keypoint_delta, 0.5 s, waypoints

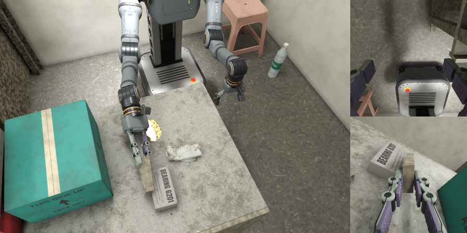R -98 755 333, 26 19 -95, -83 -46 -32, 17. L 261 992 739, 0 100 0, -95 0 -32, 106. Camera 1590, 1 84 55, 100 -1 0

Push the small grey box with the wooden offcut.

R501501503490491496518507506 L500500500500500500500500500
